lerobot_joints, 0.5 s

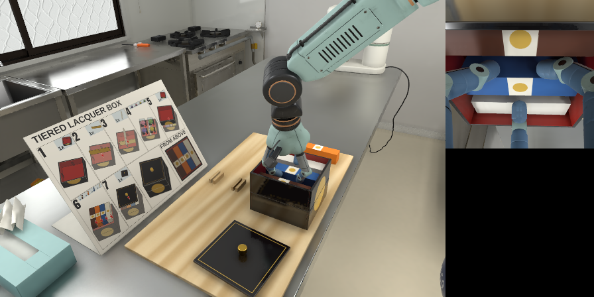R joints 1 12 110 -19 53 53, 400 -74 117, -8 -26 -96, 74 -66 11, 48, tips 0 -31 146, 26 13 145, -31 17 147. Torso joints 193. Base. Camera 317 577 553, 32 -80 -50, -94 -35 -4
{"j1.pos": 1.3, "j2.pos": 12.5, "j3.pos": 110.2, "j4.pos": -18.6, "j5.pos": 53.0, "j6.pos": 53.1, "grip.pos": 34, "thumb_x.pos": 0.0, "thumb_y.pos": -31.3, "thumb_z.pos": 145.7, "index_x.pos": 25.9, "index_y.pos": 12.7, "index_z.pos": 145.3, "middle_x.pos": -31.1, "middle_y.pos": 17.3, "middle_z.pos": 146.5, "t1.pos": 193.2, "forward.pos": 0.0, "left.pos": 0.0, "turn_left.pos": 0.0}

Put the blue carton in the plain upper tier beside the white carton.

{"j1.pos": 1.7, "j2.pos": 12.5, "j3.pos": 110.6, "j4.pos": -21.2, "j5.pos": 53.0, "j6.pos": 54.5, "grip.pos": 34, "thumb_x.pos": 0.0, "thumb_y.pos": -31.2, "thumb_z.pos": 145.7, "index_x.pos": 27.0, "index_y.pos": 14.5, "index_z.pos": 145.8, "middle_x.pos": -29.4, "middle_y.pos": 16.5, "middle_z.pos": 146.5, "t1.pos": 193.2, "forward.pos": -0.1, "left.pos": -0.1, "turn_left.pos": 0.0}
